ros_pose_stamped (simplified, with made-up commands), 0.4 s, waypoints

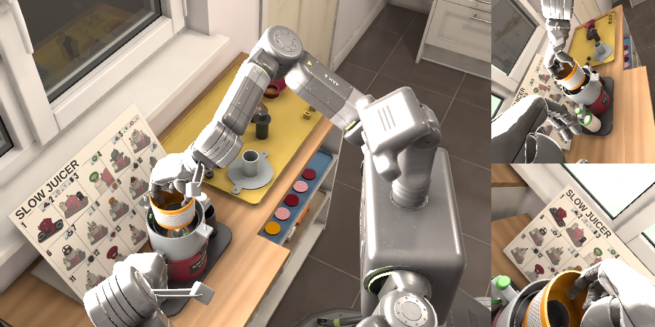R 510 -26 1050, 3 -1 -100, 99 -13 3, 24, tips 15 18 124, 19 71 125, 7 43 74, -10 40 66, -22 39 60. L 461 262 1153, 0 -1 -100, -20 98 -1, 32, tips 15 -23 124, 24 -70 125, 6 -70 125, -10 -40 66, -22 -39 59. Base. Camera 261 667 1957, 8 -67 -74, -99 -13 0
right_pose: {position: {x: 0.5100, y: -0.0263, z: 1.0499}, orientation: {x: 0.751, y: 0.661, z: 0.006, w: 0.012}}
right_gripper: {position: 0.0239}
right_thumb: {thumb_x: 0.0146, thumb_y: 0.0184, thumb_z: 0.1239}
right_index: {index_x: 0.0192, index_y: 0.0712, index_z: 0.1251}
right_middle: {middle_x: 0.0066, middle_y: 0.0434, middle_z: 0.0738}
right_ring: {ring_x: -0.0096, ring_y: 0.0400, ring_z: 0.0658}
right_little: {little_x: -0.0216, little_y: 0.0389, little_z: 0.0599}
left_pose: {position: {x: 0.4607, y: 0.2616, z: 1.1532}, orientation: {x: 0.098, y: -0.995, z: 0.003, w: 0.001}}
left_gripper: {position: 0.0316}
left_thumb: {thumb_x: 0.0150, thumb_y: -0.0234, thumb_z: 0.1241}
left_index: {index_x: 0.0239, index_y: -0.0699, index_z: 0.1252}
left_middle: {middle_x: 0.0064, middle_y: -0.0700, middle_z: 0.1249}
left_ring: {ring_x: -0.0100, ring_y: -0.0402, ring_z: 0.0660}
left_little: {little_x: -0.0217, little_y: -0.0394, little_z: 0.0595}
base: {forward: 0.0000, left: 0.0000, turn_left: 0.000}

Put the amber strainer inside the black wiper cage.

right_pose: {position: {x: 0.5094, y: -0.0263, z: 1.0076}, orientation: {x: 0.751, y: 0.660, z: 0.007, w: 0.015}}
right_gripper: {position: 0.0469}
right_thumb: {thumb_x: 0.0131, thumb_y: 0.0022, thumb_z: 0.1230}
right_index: {index_x: 0.0196, index_y: 0.0850, index_z: 0.1251}
right_little: {little_x: -0.0207, little_y: 0.0392, little_z: 0.0601}
left_pose: {position: {x: 0.4605, y: 0.2614, z: 1.1533}, orientation: {x: 0.098, y: -0.995, z: 0.003, w: 0.000}}
left_gripper: {position: 0.0320}
left_thumb: {thumb_x: 0.0148, thumb_y: -0.0235, thumb_z: 0.1241}
left_ring: {ring_x: -0.0101, ring_y: -0.0402, ring_z: 0.0662}
left_little: {little_x: -0.0210, little_y: -0.0394, little_z: 0.0588}
base: {forward: 0.0001, left: 0.0000, turn_left: 0.000}
